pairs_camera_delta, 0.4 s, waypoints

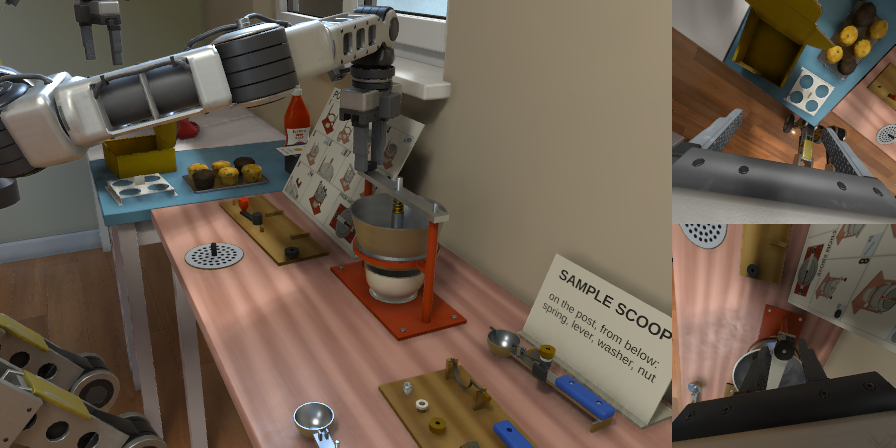R 55 -105 989, -1 92 39, 58 -31 75, 38. L -527 -379 1365, -1 92 39, 74 27 -61, 110. Base. Camera 494, 1 -92 -39

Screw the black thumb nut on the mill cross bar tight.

R: position x=+0 y=-1 z=+0 rotation rx=+0.5 ry=-47.1 rz=-20.2 | L: position x=+0 y=+0 z=+0 | base forward=+0 left=+0 turn_left=+0.0
